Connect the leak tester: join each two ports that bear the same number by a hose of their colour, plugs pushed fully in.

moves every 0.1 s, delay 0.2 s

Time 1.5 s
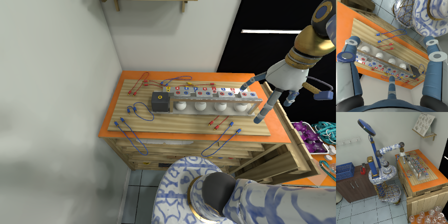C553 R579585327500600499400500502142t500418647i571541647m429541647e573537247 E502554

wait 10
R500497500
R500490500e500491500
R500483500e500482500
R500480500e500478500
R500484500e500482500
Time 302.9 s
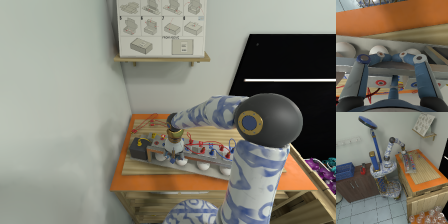C540 R508655348500600499419500559005t500491637i508504636m494513638e545540297 E500540

hold
hold
hold
hold
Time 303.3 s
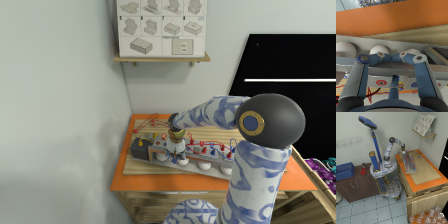C540 R509655348500600500419501558006t500491637i508504636m493514639e545540297 E500540

hold
R507490503
R506492503
R505496503
R503499504
R501502504t500507494i493497494m506488492
R499506504t500516488i483491485m516482482
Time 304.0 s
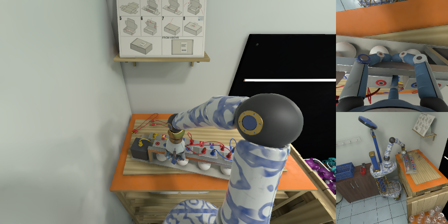C540 R508656349500600500419500558005t500491637i507503636m494512638e545540298 E500540

R497507504499502501500t500522481i476487474m522480472
R496507503499503501500t500522480i474487471m523481470
R494505503500505501500t500520483i475488475m521483475
R492503502500506500500t500520482i474487473m522482472
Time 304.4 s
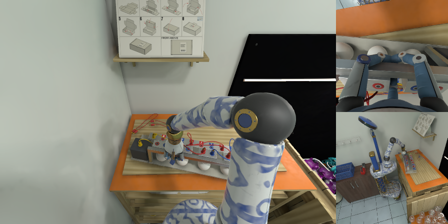C540 R507658349500600500420500560000t500494633i507501633m498506633e543542301 E500540

R494502501500505500500t500519483i474488474m521483474
R496501501500504500500t500519484i475488476m520484475
Rt500509494i485494488m511490488
R499499500t500485507i508507505m488504505
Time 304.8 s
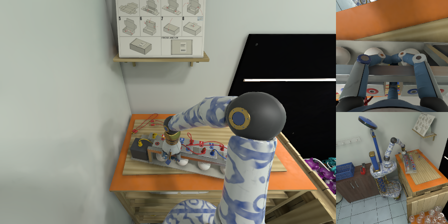C540 R504660350500600500425500566000t500495633i507501633m498506633e542543303 E500540

Rt500469510i527518510m469515510
Rt500470508i528519510m468515509
Rt500480503m477511505
hold
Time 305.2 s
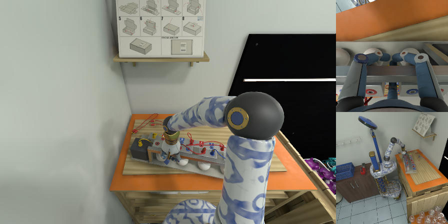C540 R503660350500600500426500567034t500473642i521511641m480514641e542543303 E500540

hold
hold
Rt500498500m499500500
hold
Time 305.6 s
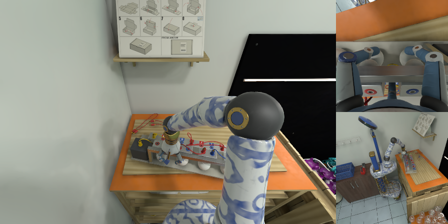C540 R503660350500600500425500567064t500461643i535520644m465521643e542543303 E500540

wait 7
R500496500t500496503i504502503m497502503
R500492500
R500486500
R500481500
R501478500
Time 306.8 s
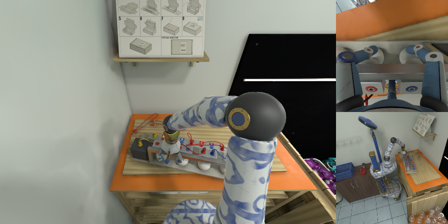C540 R503658350500600501425500567074t500455646i539522646m461523646e542541300 E500540

R500476499
R500473500
R500469500
R501459500
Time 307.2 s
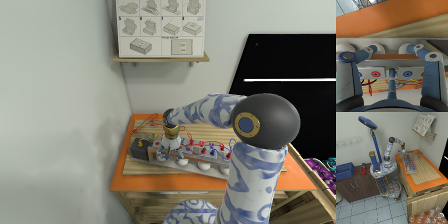C540 R503647350500600501425500567074t500455646i539522647m461523646e541538293 E500540

R501449500
R500445500
R500448500
R500460501
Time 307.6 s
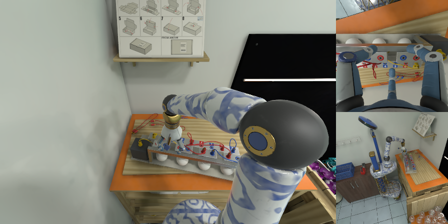C540 R504628350500600501425499567074t500455646i539522647m461523646e539535282 E500540

R500474501
R500487501
R500496500
hold
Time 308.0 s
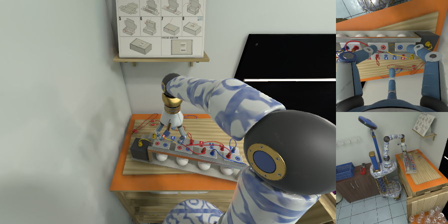C540 R504613350500600501425499567074t500455646i539522647m461523646e538534278 E500540

hold
E502502
E518519
E547547
E576576
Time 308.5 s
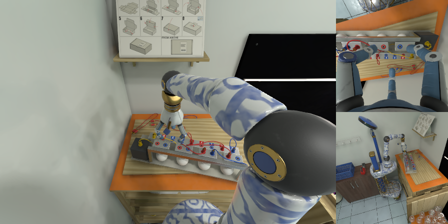C540 R504612350500600500426500567074t500455646i539522647m461523646e538534278 E500540

E590589
E581581
E553554
hold
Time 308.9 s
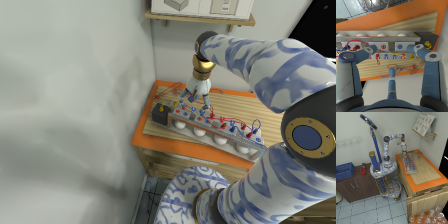C558 R540608348500600500450500586074t500455646i539522647m461523646e550529269 E518558

hold
hold
hold
hold
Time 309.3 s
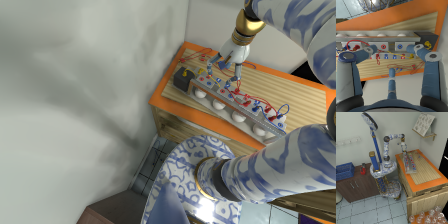C566 R555606344500600500462500592074t500455646i539522647m461523646e554527264 E526566

hold
E498498
E481481
E453452
E424424
E410410
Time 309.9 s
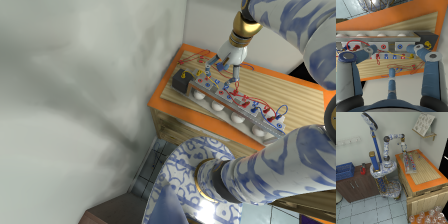C562 R547607346500600500456500590074t500455646i539522647m461523646e552528266 E522562

E419419
E446446
hold
hold
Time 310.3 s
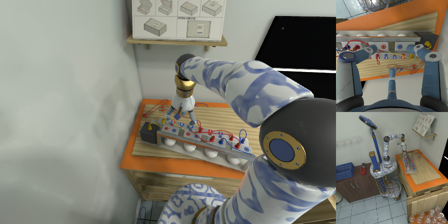C542 R507612351500600500428500569074t500455646i539522647m461523646e539533277 E502542

hold
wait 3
E502500
E513502
E533504
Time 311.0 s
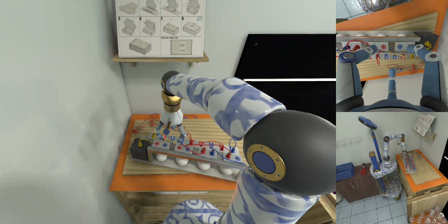C540 R503612350500600500425500567074t500455646i539522647m461523646e538534278 E500540

E561508
E589512
E616515
E637518
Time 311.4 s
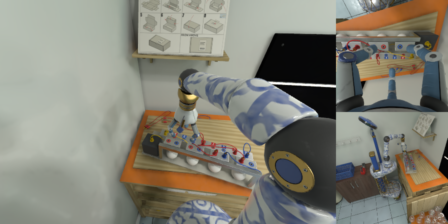C541 R529612347500600500442500581074t500455646i539522647m461523646e547533269 E512542

E654520
E664522
E669522
E666522
